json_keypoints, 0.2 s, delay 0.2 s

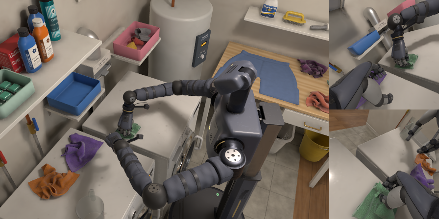R 544 -185 892, -4 -20 -98, 18 96 -20, 8, tips 15 37 123, 21 59 125, 4 60 125, -13 57 122, -28 59 109. L 572 -5 992, 0 -25 -97, -58 79 -21, 56, tips 15 -11 124, 21 -82 125, 4 -82 125, -13 -82 122, -28 -85 109. Base. Camera 344 934 2224, 1 -70 -71, -100 -7 6
{"right": {"points": [548.9, -160.6, 1009.9, 541.2, -197.9, 895.3, 546.2, -171.2, 889.6], "thumb": [15.5, 36.9, 123.2], "index": [20.9, 59.0, 124.8], "middle": [4.0, 60.4, 124.8], "ring": [-12.7, 57.5, 121.7], "little": [-28.0, 58.8, 109.1]}, "left": {"points": [572.7, 25.4, 1108.5, 550.3, 24.8, 984.6, 594.2, -35.0, 1000.2], "thumb": [14.8, -11.4, 124.2], "index": [21.4, -82.2, 125.3], "middle": [4.2, -82.1, 125.2], "ring": [-12.9, -82.2, 121.9], "little": [-27.8, -85.0, 109.4]}, "base": [0.0, 0.0, 0.000]}

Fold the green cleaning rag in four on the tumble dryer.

{"right": {"points": [549.9, -151.3, 1012.3, 541.5, -197.0, 898.4, 551.5, -144.7, 889.5], "thumb": [14.8, 19.2, 124.0], "index": [20.9, 74.2, 124.9], "middle": [4.0, 73.8, 125.3], "ring": [-12.8, 74.7, 121.8], "little": [-27.3, 76.5, 109.2]}, "left": {"points": [572.7, 25.3, 1108.5, 550.3, 24.7, 984.7, 594.2, -35.0, 1000.2], "thumb": [14.9, -11.2, 124.2], "index": [21.4, -82.4, 125.3], "ring": [-12.9, -82.4, 121.9], "little": [-27.6, -84.4, 109.3]}}
